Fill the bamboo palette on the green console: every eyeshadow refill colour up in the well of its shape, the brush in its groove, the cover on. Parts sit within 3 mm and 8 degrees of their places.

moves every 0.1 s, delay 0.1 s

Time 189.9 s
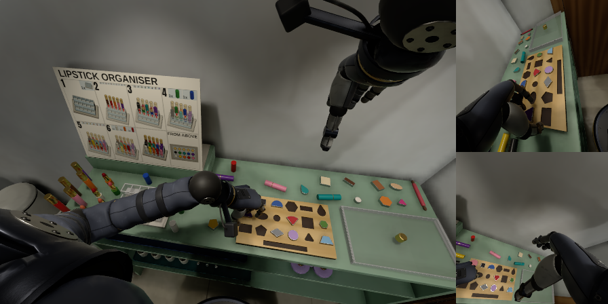C549 R543558317500600500541500591096t515488623i521606624m504606625r487607622l472604602e592488242 L511649313503600494407501462031t515485625i515422625m507457574r490460566l479461560e413618292

L451507500503500502500
L457510500503500502500
L470511500
L482510500501500501500
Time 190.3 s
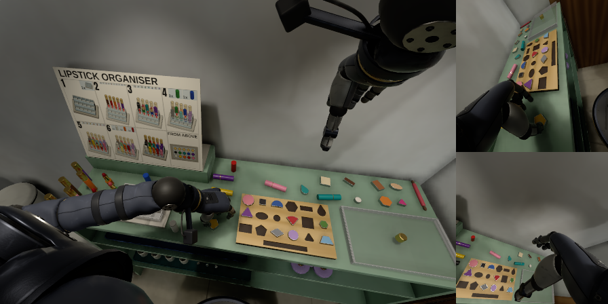C549 R543558317500600500541500591096t515488623i521606624m504606625r487607622l472604602e592488243 L491653313501600499407500463031t515485625i515422625m507457574r490460566l479461560e392603287

L492506500501500501500
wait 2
L500500500
L500501500t500494500i500504500
L500507500i500505500
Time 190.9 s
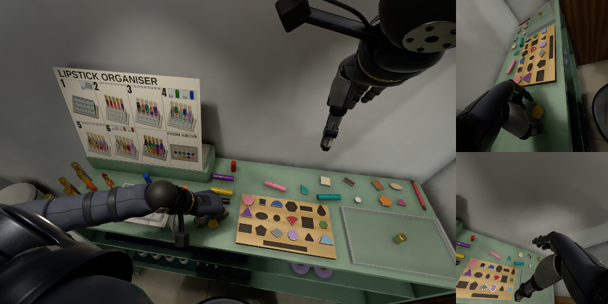C549 R543558317500600500541500591096t515488623i521606624m504606625r487607622l472604602e592488242 L488655313500600500407500463031t515485625i515422625m507457574r490460566l479461560e388599285

L500512500t500494500i500505500
L500508499t500495500i500505500
L500503499t500496500i500505500
Lt500496500i500505500
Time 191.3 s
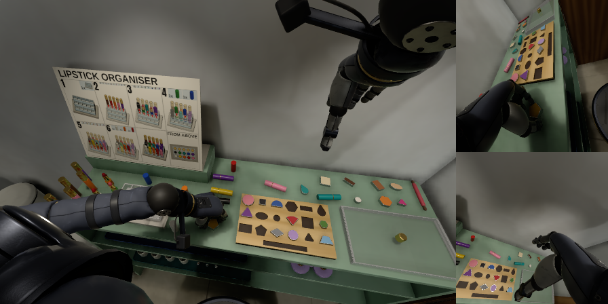C549 R543558317500600500541500591096t515488623i521606624m504606625r487607622l472604602e592488242 L488658313500600500407500463021t515478625i515427625m507457574r490460566l479461560e388601284

L500500500t500495500i500505500
Lt500498500i500501500
Lt500496499i500504499l500500499
Lt501494498i501507498m500500497r500500497l500500497
hold
L501499500t500493499i501507499m500500497r500500497
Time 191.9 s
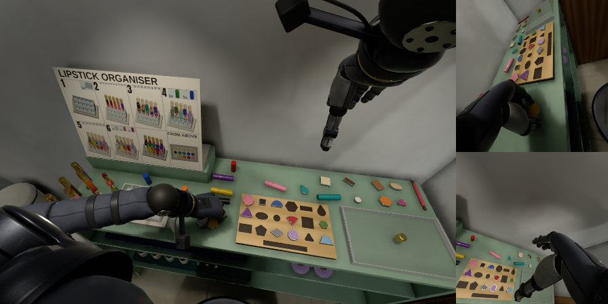C549 R543558317500600500541500591096t515488623i521606624m504606625r487607622l472604602e592488242 L488658313500600500407500463016t515475624i515431625m507457573r490460565l479461559e388601284

L505493499500499500500t500492499m500500497r500500497l501499498
L512488498500496500500m500500497l501499498
L526488496500491500500m500500497r500500497l501499498
L539489494500487500500m500500497r500499498l500500498
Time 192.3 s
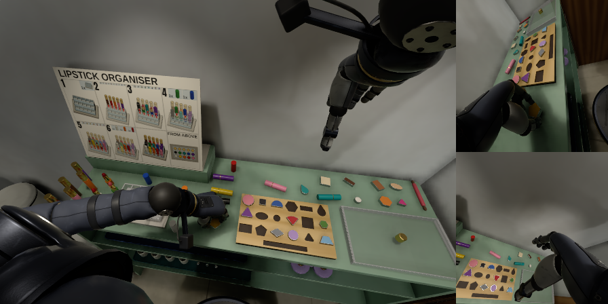C549 R543558317500600500541500591096t515488623i521606624m504606625r487607622l472604602e592488242 L490656313500600500408500460016t515475625i515431626m507457569r490460561l479460556e390603284

L547492492500485500500
L551495492501484500500
L549498492501484500500m500499499r499499499l500499499
L543500493500486500500
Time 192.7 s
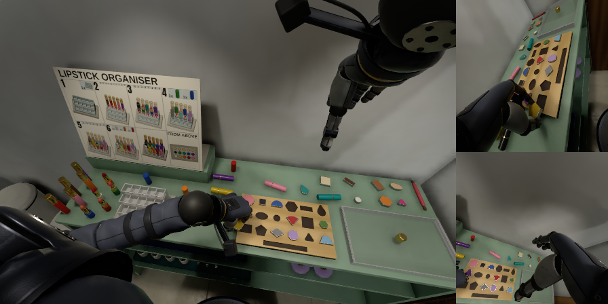C549 R543558317500600500541500591096t515488623i521606624m504606625r487607622l472604602e592488242 L509652310500600500419500441016t515474625i515431626m507457566r491459559l479460554e413624280

L530503494500490500500
L518504497500494500500
L507503499
hold
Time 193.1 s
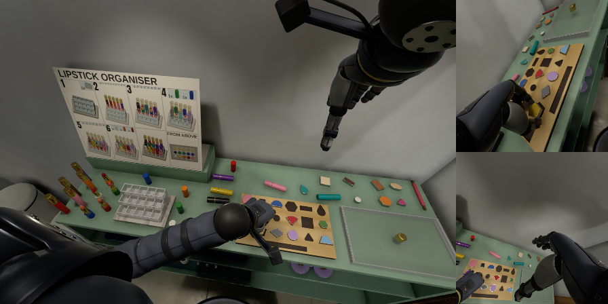C549 R543558317500600500541500591096t515488623i521606624m504606625r487607622l472604602e592488243 L523653307500600499430500429016t515474625i515431626m507456565r490458558l478459553e431632275

L500500499501500500500
hold
hold
L500501500500499500500
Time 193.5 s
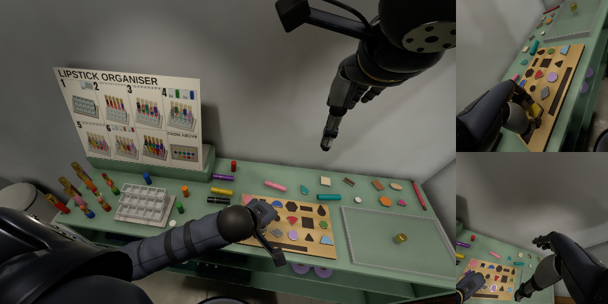C549 R543558317500600500541500591096t515488623i521606624m504606625r487607622l472604602e592488242 L524654307500600500430500428016t515474625i515431626m507456565r490458558l478459553e432632275

L500502500499498500500
L500503499
L500503499
hold
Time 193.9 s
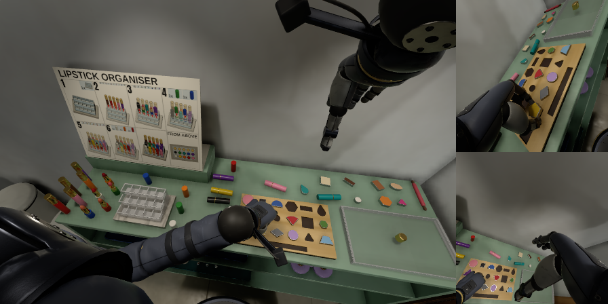C549 R543558317500600500541500591096t515488623i521606624m504606625r487607622l472604602e592488242 L524654307500600499431500427016t515474625i515431626m507456565r490458558l478459553e433632274

hold
Lt501497499i501504499
Lt500501500i500501500
Lt500501500i500498500
Lt500502500i500497500
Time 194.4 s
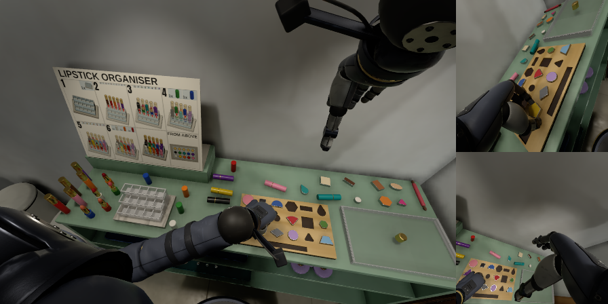C549 R543558317500600500541500591096t515488623i521606624m504606625r487607622l472604602e592488242 L524655307500600500431500427017t515476625i515431625m507456565r490458558l478459553e432632274

Lt500503500i500495500
Lt500504500i500494500m500500502r500500502l500501501
Lm500501505r500500503
Li500495500m500500506r500500504l501503503
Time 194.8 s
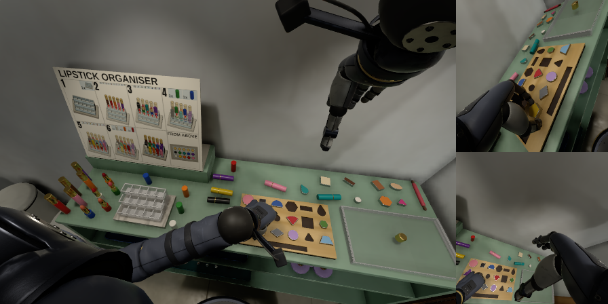C549 R543558317500600500541500591096t515488623i521606624m504606625r487607622l472604602e592488243 L524655307500600499431500427022t515479625i515428625m507456566r490458559l478459553e432632274

Lm500500506r500500503l501502503
Ll501501503
Lr500500502
Lm499500501r500500502l500500502
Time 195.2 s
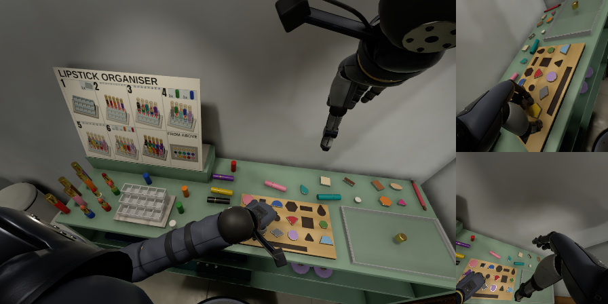C549 R543558317500600500541500591096t515488623i521606624m504606625r487607622l472604602e592488243 L524655307500600499431500427025t515480625i515425625m507456573r490458563l479461557e432632274

hold
Rm500499500 Li499499501r500501501
Ri498500500m500485500r500492501l500499501 Lr500501501l500499501
Ri496500500m500453485r500462496l502480507 Li499500501
Ri495500500m501445465r502437471l505448498 Lr500501501
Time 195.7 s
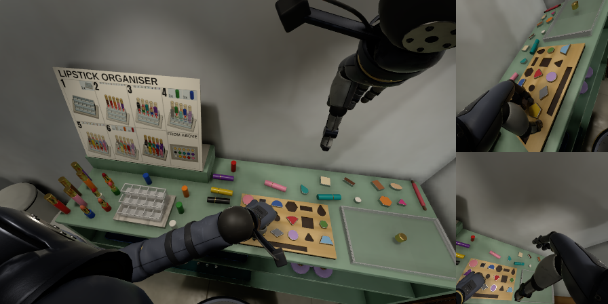C549 R543558317500600500541500591096t515488623i520606624m504597625r487602622l472603603e592488243 L524655307500600499431500427025t515481625i515425626m506456574r490459565l478461559e432632274

Rm502457453r502446450l507437471
Ri498500500m502481464r502472451l505458452
Rr501495472
Rm501499494l500500482 Li500500499
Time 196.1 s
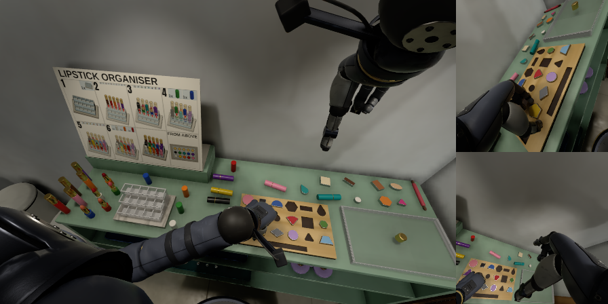C549 R543558317500600500541500591071t515488623i516604624m506544578r489540572l479538570e592488243 L524654307500600500431500427025t515481625i515425626m506456574r490460566l478461559e432632274

Rm500500498r500501497
R503503503500499500500t500508501i500492501r500500498l501500498
R509508507500497500500t500512501i500489501
R518514513500494500500t500513501i500488501
